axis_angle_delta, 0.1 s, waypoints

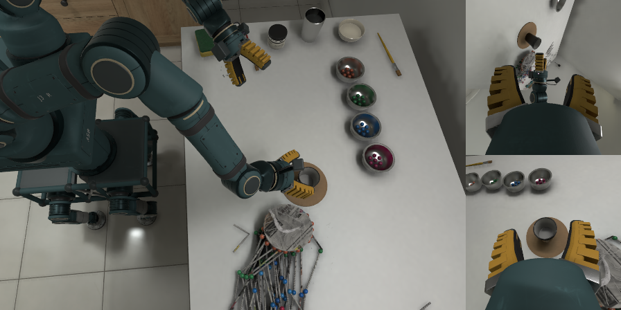R 725 -275 126, 81 18 -56, 22 -97 1, 69. L 622 -34 227, 54 -70 -47, 55 -13 82, 71. Camera 527 -518 896, 4 37 -93, 100 -9 1

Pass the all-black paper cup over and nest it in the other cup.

right position: -3.7 -0.8 4.5; rotation: 0.07 -0.99 0.09 0.7; gripper: 6.8
left position: 0.0 -0.1 0.0; rotation: 0.37 -0.05 -0.93 0.2; gripper: 7.0
